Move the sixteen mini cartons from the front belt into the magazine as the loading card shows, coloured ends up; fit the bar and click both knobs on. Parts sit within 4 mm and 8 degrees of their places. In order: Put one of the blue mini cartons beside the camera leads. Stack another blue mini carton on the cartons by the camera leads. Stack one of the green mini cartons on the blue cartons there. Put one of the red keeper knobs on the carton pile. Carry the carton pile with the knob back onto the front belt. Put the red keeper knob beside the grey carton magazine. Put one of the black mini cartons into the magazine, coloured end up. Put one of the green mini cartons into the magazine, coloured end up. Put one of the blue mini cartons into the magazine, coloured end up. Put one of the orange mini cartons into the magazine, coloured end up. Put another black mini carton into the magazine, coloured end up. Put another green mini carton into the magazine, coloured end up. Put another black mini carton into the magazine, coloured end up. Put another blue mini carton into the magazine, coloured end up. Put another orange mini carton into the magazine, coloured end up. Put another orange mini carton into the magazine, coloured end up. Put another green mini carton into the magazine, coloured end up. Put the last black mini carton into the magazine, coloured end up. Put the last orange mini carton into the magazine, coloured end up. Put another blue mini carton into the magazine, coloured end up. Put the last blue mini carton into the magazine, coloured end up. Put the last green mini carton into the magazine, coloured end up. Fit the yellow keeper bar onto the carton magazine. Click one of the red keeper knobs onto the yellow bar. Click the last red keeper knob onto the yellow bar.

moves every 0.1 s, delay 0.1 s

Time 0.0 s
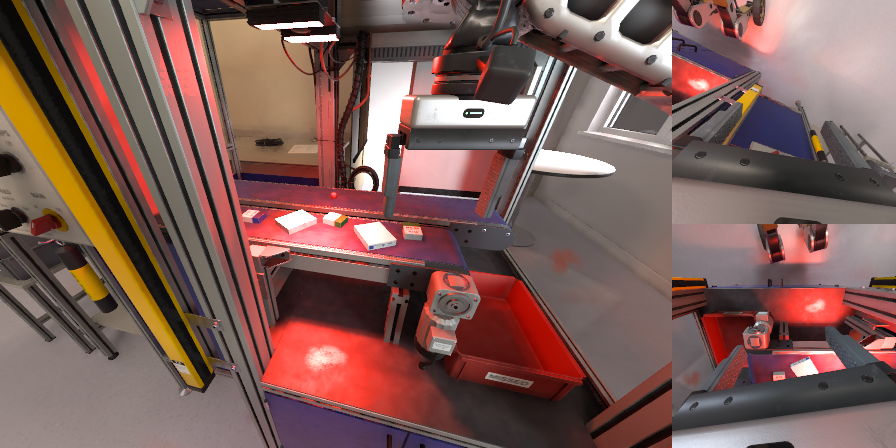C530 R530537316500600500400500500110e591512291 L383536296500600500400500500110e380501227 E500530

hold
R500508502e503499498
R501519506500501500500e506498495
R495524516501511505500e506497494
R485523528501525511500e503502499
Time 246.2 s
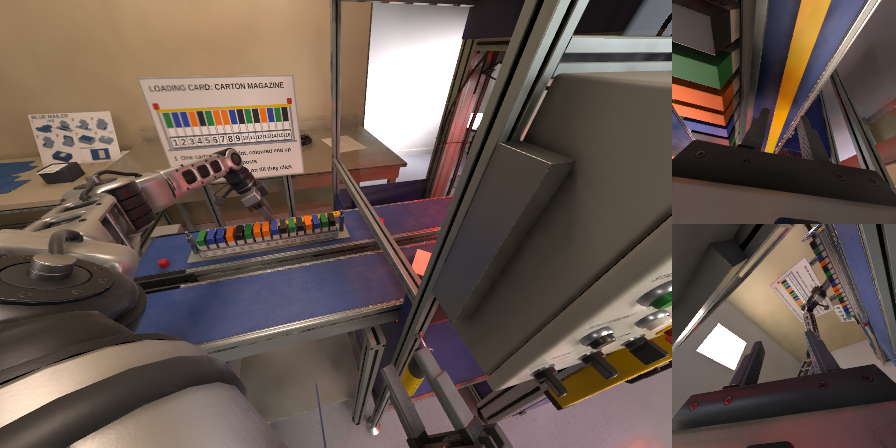C538 R520583282459474588453588504057e595591185 L446613401536593512469500595040e412553324 E536538

L501516500
L502518500
L502515500
L501509499
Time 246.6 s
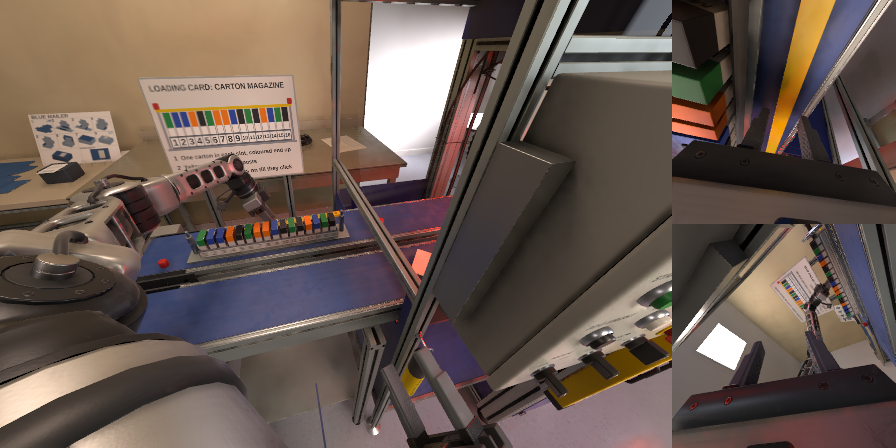C538 R520583282459474588453588504057e595591185 L446618401536593512469500595040e414555324 E536538

L500503500
hold
L500500500500500500474
L500500500
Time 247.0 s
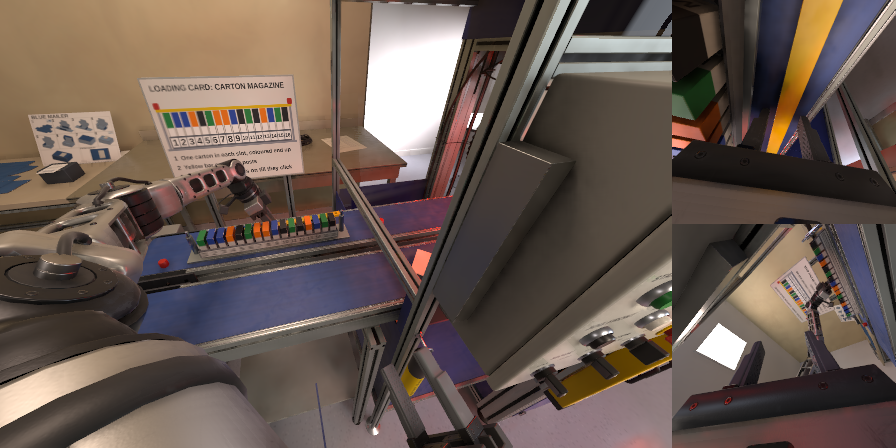C538 R520583282459474588453588504057e595591185 L447621401536593512469500595040e414556325 E536538

hold
hold
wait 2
L501496501500501501490
L503492502501501502500
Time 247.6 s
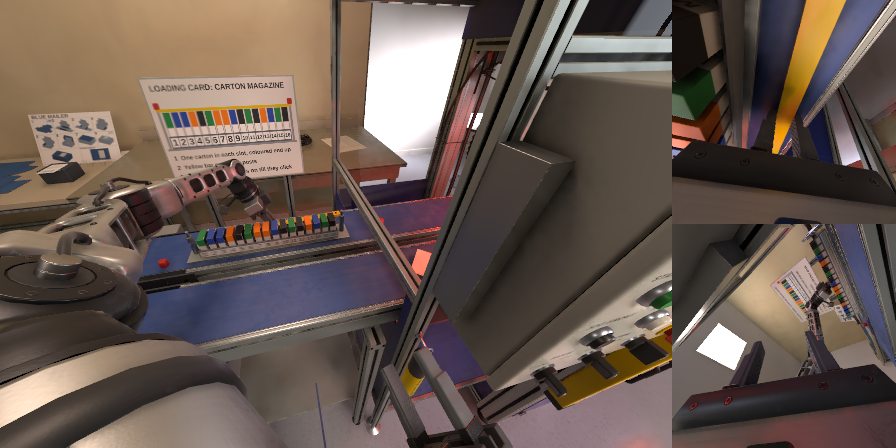C538 R520583282459474588453588504057e595591185 L447621401536593512469500595022e414556325 E536538

L507489504501501503500
L508489505502501504500
L513489508504503504500
L518490512507505505500
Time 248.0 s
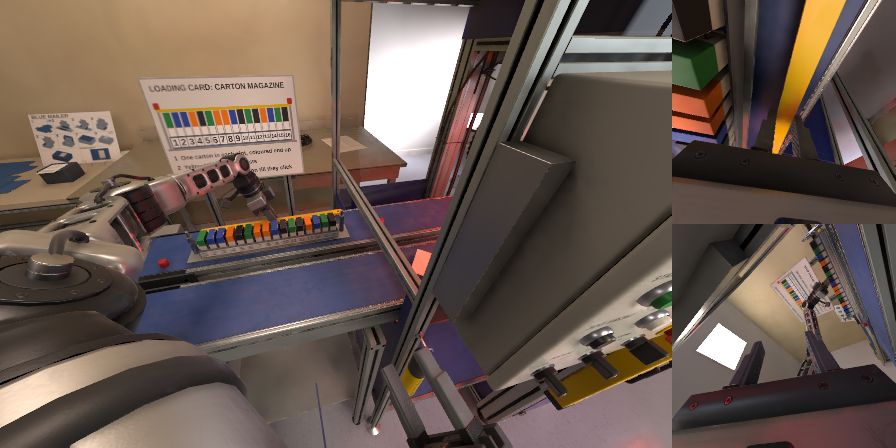C538 R520583282459474588453588504057e595591185 L449617402532594513471497596021e415555326 E536538

L524490516509507505500
L528490519511509506500
L529491520512510505500
L530493520512510504500e518499510
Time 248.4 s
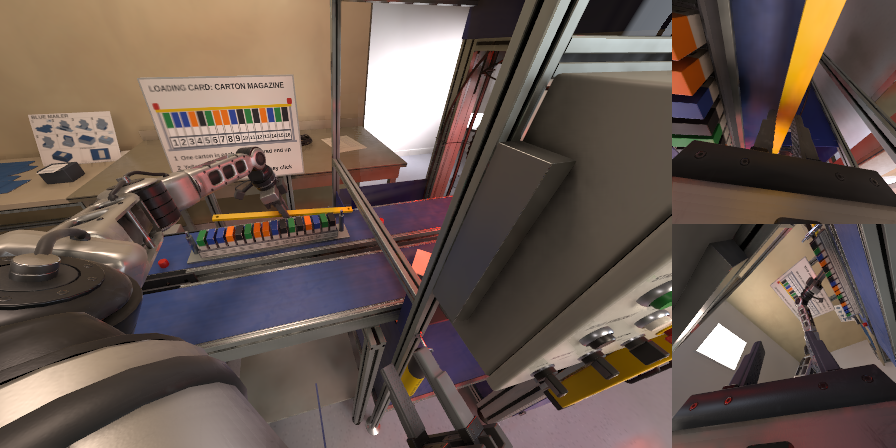C538 R520583282459474588453588504057e595591185 L458613408526594521482483597021e421555329 E536538

L529496520511510503500
L529497519510511502500
L529499518509512501500
L529500516509512500500
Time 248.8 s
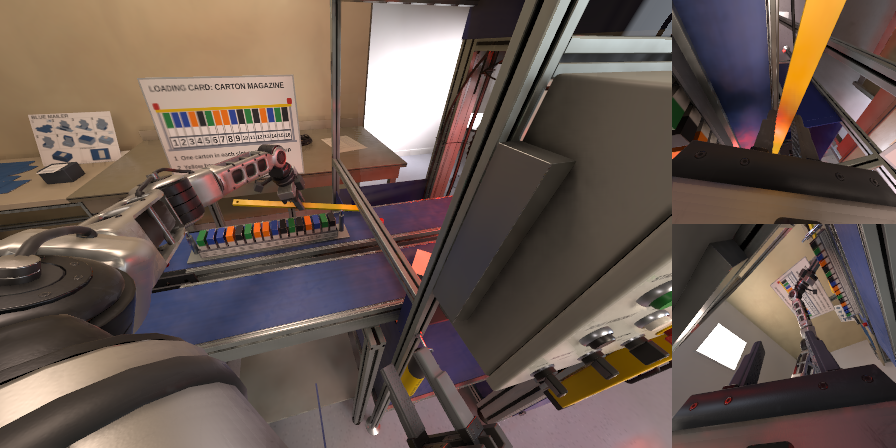C538 R520583282459474588453588504057e595591185 L471611417526591532498467595021e429555333 E536538

L526501513508511500500
L521500510506509500500
L514500507504508500500
L510501504503507499500
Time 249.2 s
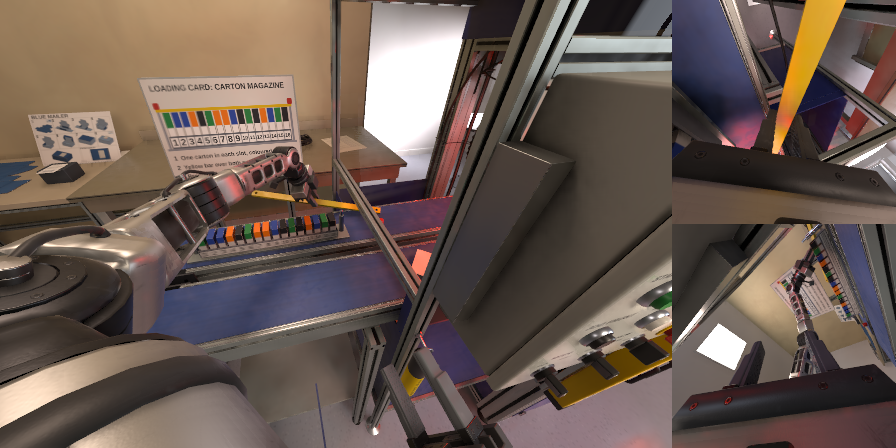C538 R520583282459474588453588504057e595591185 L482611423531588537513457590021e439557335 E536538

L507502502502506499500
L506502501502505499500
L505501500502504499500
L504502499501503499500
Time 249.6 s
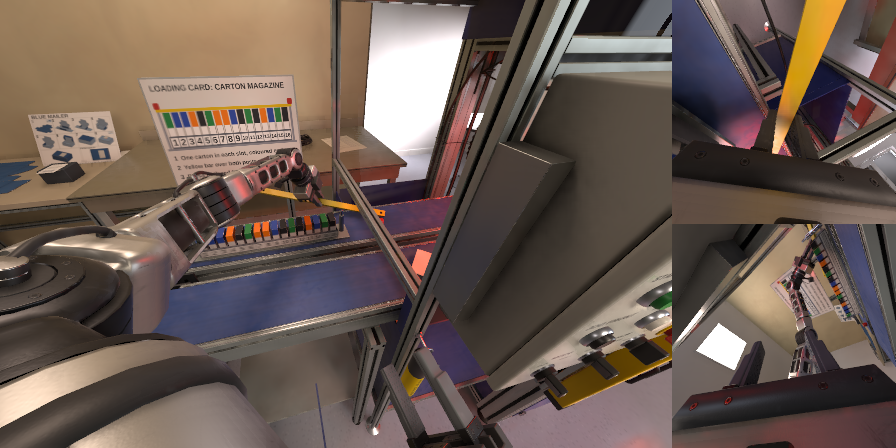C538 R520583282459474588453588504057e595591185 L485612424535586537521454586021e442558336 E536538

L503502499
L501501499
hold
hold
